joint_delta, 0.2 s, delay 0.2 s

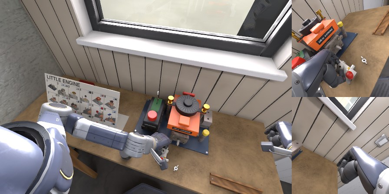R joints 98 68 -106 116 18 -37 53, 483 -365 188, 41 -6 -91, 91 -10 41, 0, tips 21 44 80, 17 48 125, 6 44 74, -10 40 66, -22 38 60. L joints 48 55 -127 115 9 -54 73, 331 16 37, -8 -14 -99, -88 47 0, 10, tips 17 -29 107, 18 -64 108, 6 -45 62, -10 -43 56, -22 -42 51. Torso joints 618. Base. Camera 106 24 687, 61 21 -76, 32 -95 0

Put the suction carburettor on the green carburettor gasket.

R500501501501501499500500t500500500i499501500m500500501r500500500l500500500 L501575566567605477478490t501490496i501509495m500500500r500500500l501500500 B500500500
